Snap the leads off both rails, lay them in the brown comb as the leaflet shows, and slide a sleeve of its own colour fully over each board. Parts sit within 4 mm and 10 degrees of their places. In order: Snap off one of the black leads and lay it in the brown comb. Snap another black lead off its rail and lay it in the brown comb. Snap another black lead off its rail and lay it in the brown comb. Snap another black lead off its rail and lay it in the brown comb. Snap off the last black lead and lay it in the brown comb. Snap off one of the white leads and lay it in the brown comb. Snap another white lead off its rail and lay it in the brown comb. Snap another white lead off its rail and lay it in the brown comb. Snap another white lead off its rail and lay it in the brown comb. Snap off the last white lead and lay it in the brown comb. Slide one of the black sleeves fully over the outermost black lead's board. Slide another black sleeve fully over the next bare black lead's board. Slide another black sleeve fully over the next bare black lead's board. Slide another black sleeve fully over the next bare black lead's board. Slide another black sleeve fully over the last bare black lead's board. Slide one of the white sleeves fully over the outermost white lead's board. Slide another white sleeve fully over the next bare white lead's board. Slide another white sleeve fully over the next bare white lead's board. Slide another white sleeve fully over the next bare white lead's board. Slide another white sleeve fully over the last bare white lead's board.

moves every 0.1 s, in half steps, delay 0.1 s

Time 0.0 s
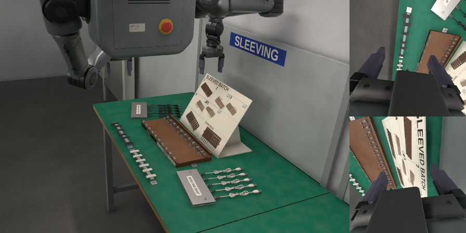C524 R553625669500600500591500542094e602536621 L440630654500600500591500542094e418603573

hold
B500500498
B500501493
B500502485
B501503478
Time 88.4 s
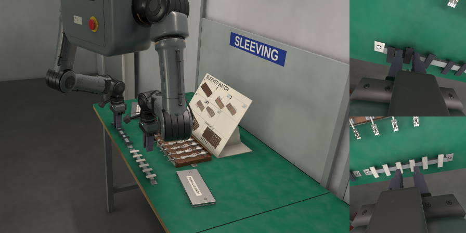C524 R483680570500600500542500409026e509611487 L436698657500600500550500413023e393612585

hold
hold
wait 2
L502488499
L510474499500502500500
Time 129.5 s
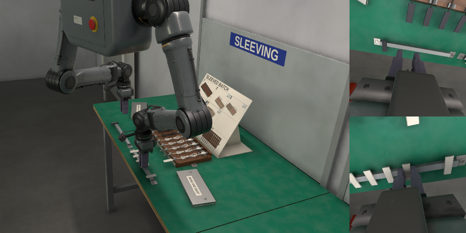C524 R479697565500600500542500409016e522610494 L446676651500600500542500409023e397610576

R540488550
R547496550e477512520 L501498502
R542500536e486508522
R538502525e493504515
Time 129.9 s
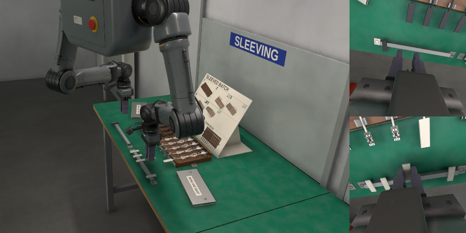C524 R487694575500600500542500409016e517613497 L446675651500600500542500409023e397611576

R530502515e496502508
R517500507e499502504
Re501500502
hold
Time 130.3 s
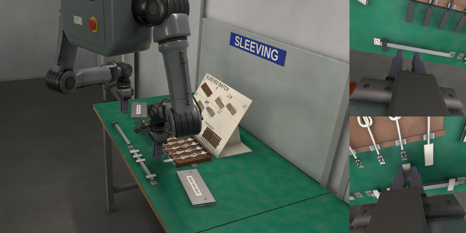C524 R492695578500600500542500409016e516613498 L446675651500600500542500409023e397611576

hold
R505500502
R508500506
R510500505
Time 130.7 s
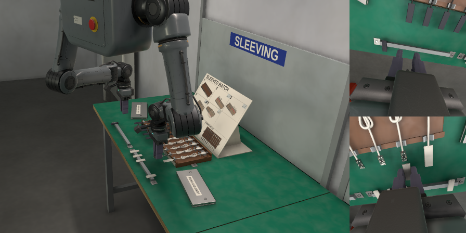C524 R493694578500600500542500409016e516613498 L446675651500600500542500409023e397611576

R510500503
R507502502
hold
R501500502
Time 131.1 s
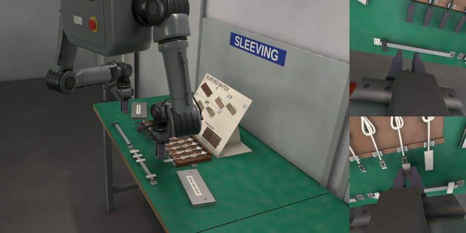C524 R495695579500600500542500409016e516613499 L446675651500600500542500409023e397611576

R503500501
R508500504
R513500506
R515500507
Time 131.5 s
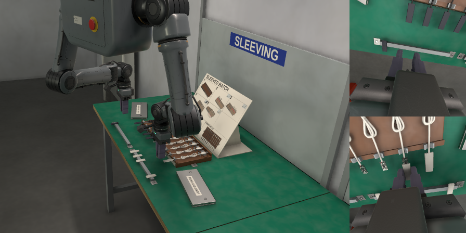C524 R496695580500600500542500409016e516613499 L446675651500600500542500409023e397611576

R515500507
R513500506
R510500503
R503500501
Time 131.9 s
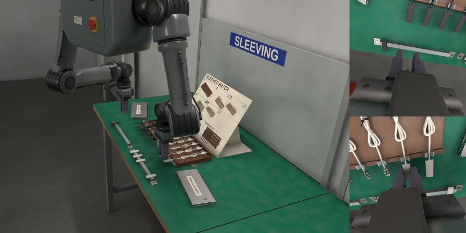C524 R499695581500600500542500409016e516613500 L446675651500600500542500409023e397611576

R500500500500500500500
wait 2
R500500500500500500510
R500500500500500500508
hold
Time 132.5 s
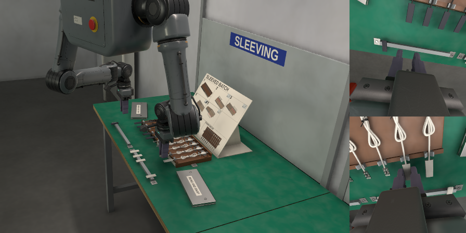C524 R499695581500600500542500409016e515613500 L446675651500600500542500409023e397611576

hold
R497494499
R496482499
R477480495
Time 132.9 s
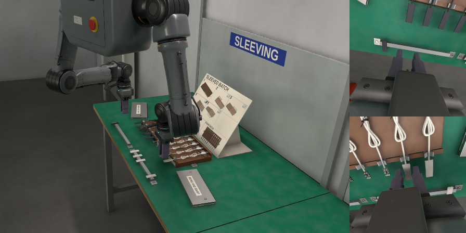C524 R498693580500600500542500409024e514613499 L446675651500600500542500409023e397611576

R448488490
R427494485
R423498484
R434498487
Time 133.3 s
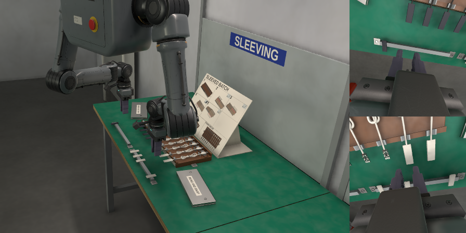C524 R486691578500600500542500409024e514613498 L446675651500600500542500409023e397611576

R454498490
R475500496
R490500497
R497500499
